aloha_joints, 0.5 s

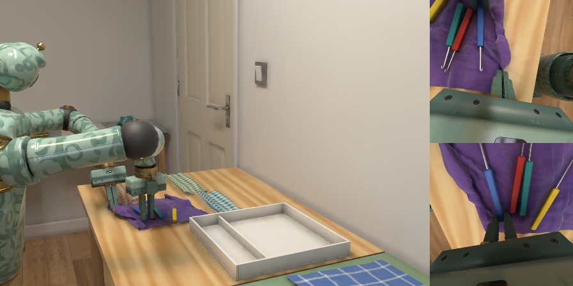R joints 118 19 -109 101 -108 87 -48, 507 -51 26, -1 0 -100, 98 19 -1, 12. L joints 106 51 -103 129 -111 58 -29, 435 89 19, 4 -50 -87, -100 0 -5, 2. Torso joints 169. Base. Camera 189 -1307 521, 39 90 -21, 92 -40 -1
[1.858, 0.882, -1.797, 2.251, -1.931, 1.021, -0.504, 0.02, 2.059, 0.334, -1.894, 1.760, -1.880, 1.526, -0.833, 0.11, 0.169, 0.000, 0.000, 0.000]

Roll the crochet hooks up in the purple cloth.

[1.858, 0.882, -1.797, 2.251, -1.931, 1.021, -0.504, 0.04, 2.050, 0.341, -1.900, 1.769, -1.888, 1.517, -0.824, 0.09, 0.169, 0.000, 0.000, 0.000]
